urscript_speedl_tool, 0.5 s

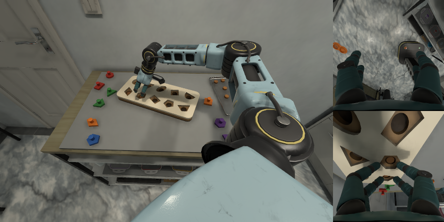R -132 468 517, -37 93 8, -21 0 -98, 33, tips 18 -25 131, 19 25 131, -19 18 130, -19 -19 130. L -532 300 -124, 0 100 0, 73 0 68, 112, tips 19 66 131, 19 -66 131, -19 -66 131, -19 66 131. Base. Head -43 51. Camera 546, 0 78 63, 100 0 0

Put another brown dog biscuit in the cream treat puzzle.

speedl(in_tool([0.233, -0.060, -0.097, 0.00, 0.00, 0.00]), a=5) # right
rq_move(187) # right
set_thumb([0.000, 0.000, 0.000]) # right
set_index([0.000, 0.000, 0.000]) # right
set_middle([0.000, 0.002, 0.000]) # right
set_ring([0.000, -0.002, 0.001]) # right
speedl(in_tool([-0.001, 0.001, -0.001, 0.00, 0.00, 0.00]), a=5) # left
rq_move(0) # left
set_thumb([0.000, 0.000, 0.000]) # left
set_index([0.000, 0.000, 0.000]) # left
set_middle([0.000, 0.000, 0.000]) # left
set_ring([0.000, 0.000, 0.000]) # left
set_base([0.000, 0.000, 0.000])
set_head([0.00, 0.00])
